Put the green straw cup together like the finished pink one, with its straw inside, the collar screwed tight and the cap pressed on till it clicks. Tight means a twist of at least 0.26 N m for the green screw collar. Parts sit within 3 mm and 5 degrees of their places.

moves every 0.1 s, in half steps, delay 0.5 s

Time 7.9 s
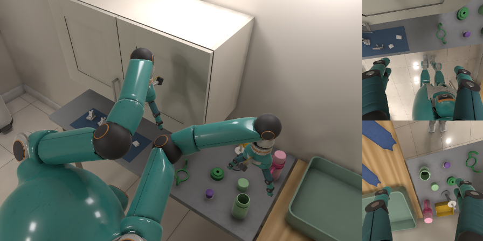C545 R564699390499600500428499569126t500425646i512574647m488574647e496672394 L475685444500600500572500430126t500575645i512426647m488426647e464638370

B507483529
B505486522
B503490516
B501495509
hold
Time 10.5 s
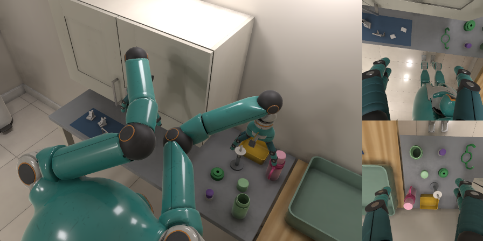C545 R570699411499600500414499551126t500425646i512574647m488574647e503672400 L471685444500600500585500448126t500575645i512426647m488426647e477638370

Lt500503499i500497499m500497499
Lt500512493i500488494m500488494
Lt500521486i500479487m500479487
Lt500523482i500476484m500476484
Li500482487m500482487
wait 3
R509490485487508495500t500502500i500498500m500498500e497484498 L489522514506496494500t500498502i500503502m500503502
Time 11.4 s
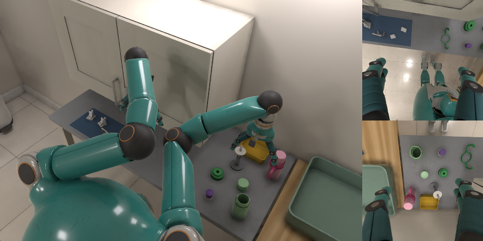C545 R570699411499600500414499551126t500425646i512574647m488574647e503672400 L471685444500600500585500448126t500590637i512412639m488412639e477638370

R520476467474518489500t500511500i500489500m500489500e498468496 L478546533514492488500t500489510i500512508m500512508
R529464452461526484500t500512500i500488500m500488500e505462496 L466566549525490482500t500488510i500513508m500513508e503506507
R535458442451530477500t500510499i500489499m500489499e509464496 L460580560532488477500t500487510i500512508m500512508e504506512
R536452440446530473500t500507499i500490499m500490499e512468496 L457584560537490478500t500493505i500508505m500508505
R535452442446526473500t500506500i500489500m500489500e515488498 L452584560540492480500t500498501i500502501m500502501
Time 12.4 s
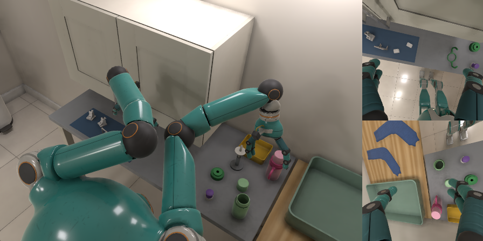C545 R579688396513589457433540563100t500440645i512557646m488557646e505663399 L461705460518595527589496455126t500587638i512414639m488414639e479641376

R515450455442516479500t500499500i500499500m500499500 L446564547549502485500e494586615
R509448458440514483500t500501500i500498500m500498500 L445560544549504485500
R505448461440516487500t500502499i500503500m500503500 L446556540549508485500e469646610
R499448467440520492500i500502500m500502500 L443548533551512481500e452666595
R494448471444522497500 L444540527549516480500e436668576
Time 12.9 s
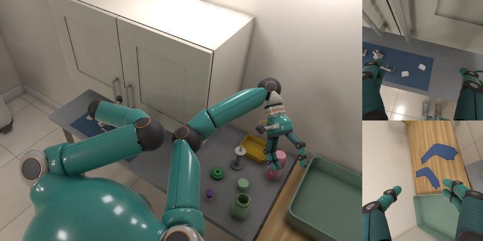C545 R586673379520550416460582540080t500450646i512547647m488547647e512674400 L447726475530573562591499458126t500584640i512416641m488416641e483657397

R489454479453524500500 L452530518542518481500e431644552
R486466489464524502500 L459520510535518481500e439638517
R485468491467524504500 L464514506529518483500e440650476
R483470494471528506500 L466512503529524483500e429658451
R478468498475532506500e527520490 L471504499528528480500e416640450
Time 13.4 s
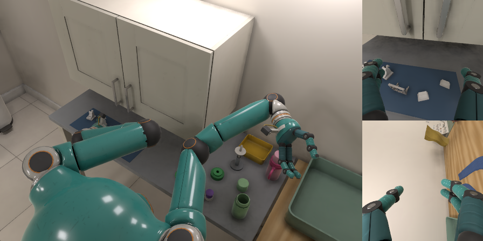C545 R588657369508495400474596493077t500452645i512546647m488546647e519687399 L432740486543534584588506452126t500586639i512415640m488415640e473695424

R473468502480534507500 L471502494528530477500e408616459
R467470508483540509500 L471498490528538477500e394602467
R460470513488546509500 L472490485531546476500e380588470
R455474520493548508500 L477484479528550477500e374570473
R453480523500548504500e526500492 L482480475526552480500e377550480
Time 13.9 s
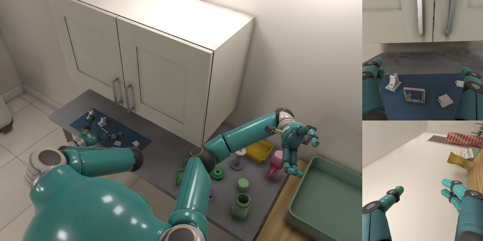C545 R583646366485464408466589470077t500452645i512546647m488546647e525694397 L422744488563500578577510437126t500586639i512415640m488415640e453734419

R452486525506546501500e531510488 L490476471525556482500e377534487
R453492528510542499500e535520484 L496474467524556487500e379520492
R452494530514540497500e546532474 L503472467524556491500e382506499
R453500532516538493500e567548458 L510472464524558496500e383492509
R454508533518532490500e583550443 L516472461522558502500e385478520
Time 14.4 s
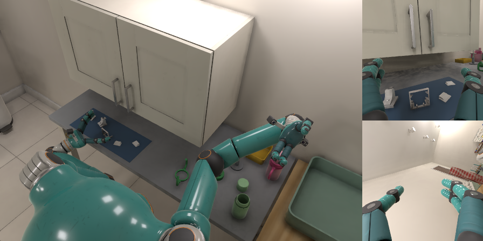C545 R571638370455452425448583478077t500452645i512546647m488546647e532694395 L415740483585469542548515414126t500586639i512415640m488415640e421756412

R453514535517528487500e590538432 L524470461525556505500e391462530
R453522535517526483500e593520423 L532472458524554510500e402448539
R455528536515524479500e593498418 L537474457525552517500e418438547
R459532534512520477500e590478416 L542478457524546522500e445440549
R460540532508516472500e581462420 L549482457526542527500e468446549
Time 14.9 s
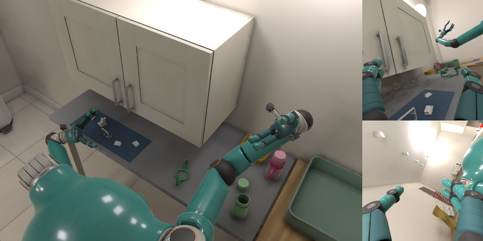C545 R557637379428462442448585509077t500452645i512546647m488546647e547704386 L416733472589458485499533405126t500586639i512415640m488415640e388756413

R462550533502516466500e568450426 L560484454528536535500e474446547
R463562531494516459500e551450438 L573486453530530544500e477440547
R468576525482516452500e534462451 L585498451530516551500e479438543
R475588522470518445500e523476462 L600508450530502555500e489448538
R484598516458522442500 L608518453525486555500
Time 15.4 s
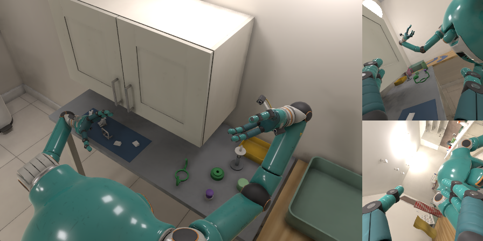C545 R545644389412485455469590530077t500452645i512546647m488546647e571702365 L425727459575479437451547427126t500586639i512415640m488415640e369741425

R492602509449526441500 L612528457520470549500
R502602501442532442500 L608536464513460540500
R508602495438536444500 L604542471505452534500
R512598491437542450500 L606546479497448524500
R517596487437546453500 L607550489493446515500
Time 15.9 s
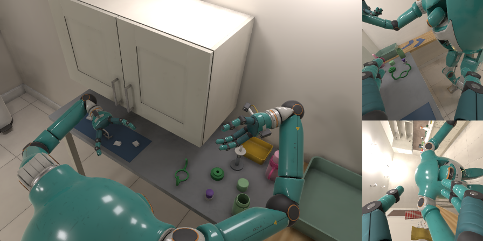C545 R536666396408519467515598515077t500452645i512546647m488546647e580693352 L448728446559529425420532449126t500586639i512415640m488415640e366727436

R520586486441544458500 L600548500490450508500
R520572486451540466500 L588542509489458503500
R514554488462532475500 L569532513489468498500
R510536492474524482500 L550522514492476498500
R505520496487514490500 L529512510497486498500
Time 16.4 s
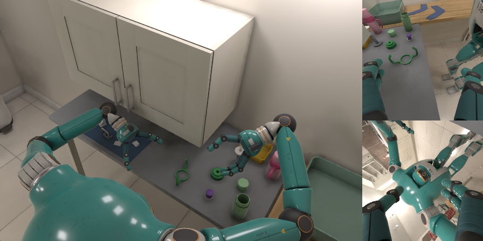C545 R538694396416549476553568450077t500452645i512546647m488546647e585691338 L477741438568555451437509423126t500586639i512415640m488415640e372729439

L511504504499494497500
R500500500500500500500
hold
hold
L510510495i500502501m500502501
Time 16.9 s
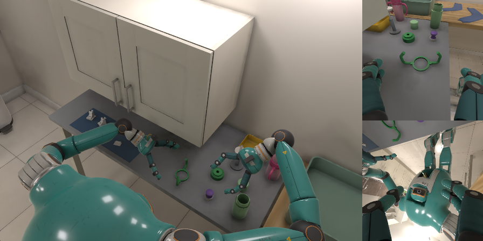C545 R542711393423561480545529415077t500452645i512546647m488546647e587689331 L495751440578554468463500407126t500586639i512415640m488415640e381736437

L521522489500498500500t500497502i500505503m500505503
L532530482500496500500
L540534480500496500500t500497502i500504503m500504503
L541530483t500497502i500504503m500504503
L536524487i500505503m500505503
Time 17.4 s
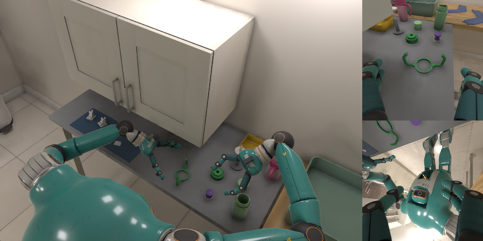C545 R542711393423561480545528415077t500452645i512546647m488546647e587689331 L497752440579553470464500407126t500586639i512415640m488415640e382737436

L527518490t500497502i500506503m500506503
L516512493t500497502i500507502m500507502
L508506498t500497502i500506501m500506501
L503502499t500496502i500506500m500506500
Lt500495503i500505500m500505500
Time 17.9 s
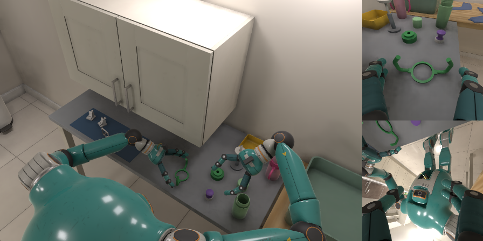C545 R542711393423561480545528415077t500452645i512546647m488546647e587689331 L507760435580553471466500406126t500582641i512422645m488422645e390742434

Lt500494502i500505500m500505500
Lt500494501i500505500m500505500
Lt500500501i500502500m500500501
Lt500495502i500503501m500504501
Lt500490504i500505502m500508502
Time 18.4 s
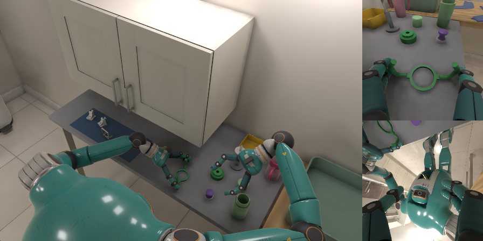C545 R542711393423561480545528415077t500452645i512546647m488546647e587689331 L509762434580553471466500406126t500577644i512432647m488432647e392743433

Lt500485504i500508502m500511502
Lt500487504i500509502m500511503
Li500510502m500512503
hold
Li500509502
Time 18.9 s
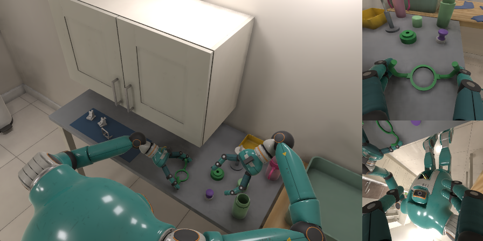C545 R542711393423561480545528415077t500452645i512546647m488546647e587689331 L509762434580553471466500406123t500573646i512435647m488432646e392743434

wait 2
R501500498501500498500e501490498 L504482481
R501498498502498497500 L506462459504500498500
R501496498506498494500 L507452439526506483500
R499498497507496492500 L505456426552514468500
R499496497507496492500 L502462427567520458500
R501496498507496492500 L502472434573520455500
R501496498509496493500 L505478438575522452500
R501496498508498495500 L507478441575522452500
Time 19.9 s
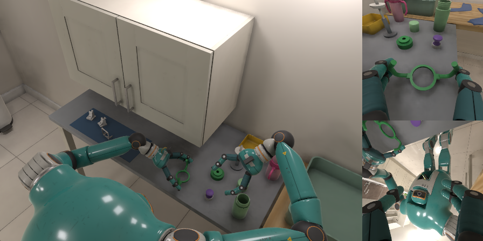C545 R542711392425564481546529416077t500452645i512546647m488546647e587687330 L510755426582551474464510407123t500574646i512435647m488433647e392743433

R501498498506498494500 L511478446574522454500
R501498498507496492500 L515476448574522454500
R500496500507496492500 L521474454574520454500
R498496499507496492500 L524470456574522454500
R499498497507496492500 L528468461574522454500
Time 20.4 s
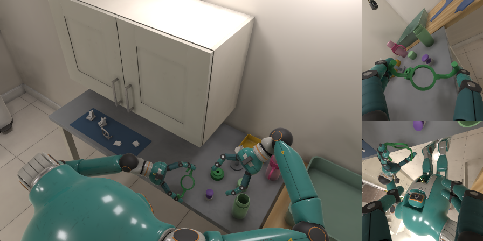C545 R542710392430569483551532420077t500452645i512546647m488546647e587685329 L512746409595527484469578446123t500574646i512435647m488433647e385748424

R501496498507498492500 L532466466574522454500
R501496498509498493500 L536462468574522454500
R501496498509496493500 L538460472573520455500
R501498498506496494500 L539464477566518460500
R499498497505498496500 L535468484555516467500
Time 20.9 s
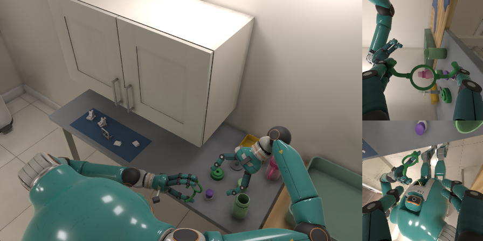C545 R542709391436575485556533424077t500452645i512546647m488546647e588683328 L518738396596498473507598517123t500574646i512435647m488433647e391744431

R499498497504498498500 L525476489539512477500
L516484493525508485500
R500500500501500498500 L509490496512504491500
hold
hold
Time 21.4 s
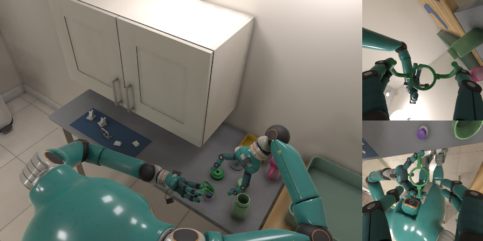C545 R543708391441580489560534428077t500452645i512546647m488546647e588682326 L528728389585486450548559565123t500574646i512435647m488433647e409732444

hold
R489510498t500505500i500495500m500495500
R479520497
R474528493i500495500m500495500
R475530495t500505500i500495500m500495500
R481526496501500498500t500505500i500495500m500495500
